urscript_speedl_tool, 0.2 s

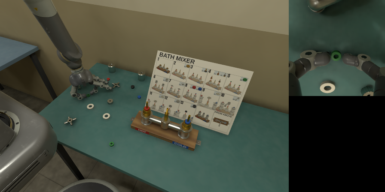R -308 654 669, 7 100 4, 86 -8 51, 21, tips 0 -24 158, 30 125 157, 0 20 160, -30 124 157. Camera 661, 1 70 71, 100 -1 0

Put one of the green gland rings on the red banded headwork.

speedl(in_tool([0.000, 0.000, 0.000, 0.00, 0.00, 0.00]), a=5)
rq_move(232)
set_thumb([0.000, 0.000, 0.000])
set_index([0.000, 0.000, 0.000])
set_middle([0.000, -0.013, 0.000])
set_ring([0.000, 0.000, 0.000])
